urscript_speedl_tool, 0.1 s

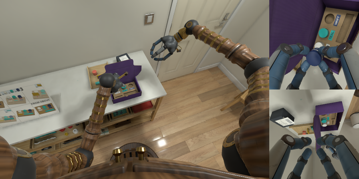R 143 620 668, -69 72 -7, -43 -49 -76, 26, tips 0 -23 179, 23 0 179, 0 23 179, -22 0 179. L -149 754 507, -2 86 51, 98 12 -17, 37, tips 0 29 178, 29 0 178, 0 -27 177, -30 0 178. Base. Camera 919, 0 85 52, 100 0 0

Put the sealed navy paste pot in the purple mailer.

speedl(in_tool([0.000, 0.000, 0.000, 0.00, 0.00, 0.00]), a=5) # right
rq_move(221) # right
set_thumb([0.000, 0.000, 0.000]) # right
set_index([0.000, 0.000, 0.000]) # right
set_middle([0.000, 0.000, 0.000]) # right
set_ring([0.000, 0.000, 0.000]) # right
speedl(in_tool([0.087, 0.192, 0.094, -0.01, 0.19, 0.63]), a=5) # left
rq_move(227) # left
set_thumb([0.000, 0.000, 0.000]) # left
set_index([0.000, 0.000, 0.000]) # left
set_middle([0.000, 0.000, 0.000]) # left
set_ring([0.000, 0.000, 0.000]) # left
set_base([0.000, 0.000, 0.00])
